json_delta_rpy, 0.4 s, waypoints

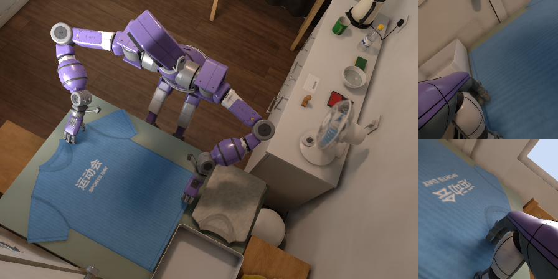R 464 -289 818, 3 0 -100, 100 -1 3, 60, tips 15 10 124, 21 85 125, 4 84 125, -12 84 122. L 469 317 818, 2 0 -100, -100 0 -2, 60, tips 15 -9 124, 21 -84 125, 4 -84 125, -12 -85 122. Base. Camera 916 343 2426, -42 -3 -91, -41 90 16

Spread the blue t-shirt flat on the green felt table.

{"right": {"position": {"x": 0.2, "y": -0.1, "z": -3.7}, "thumb": {"thumb_x": -0.1, "thumb_y": -1.0, "thumb_z": 0.5}, "index": {"index_x": 0.0, "index_y": 0.1, "index_z": -0.2}, "middle": {"middle_x": 0.0, "middle_y": -0.4, "middle_z": 0.0}, "ring": {"ring_x": 0.1, "ring_y": -0.4, "ring_z": 0.0}}, "left": {"position": {"x": 0.1, "y": 0.0, "z": -4.4}, "thumb": {"thumb_x": 0.1, "thumb_y": 0.0, "thumb_z": 0.0}, "index": {"index_x": 0.0, "index_y": -0.2, "index_z": 0.0}, "middle": {"middle_x": 0.0, "middle_y": 0.3, "middle_z": 0.0}, "ring": {"ring_x": 0.1, "ring_y": 0.1, "ring_z": 0.0}}, "base": {"forward": -0.1, "left": 0.0, "turn_left": 0.0}}
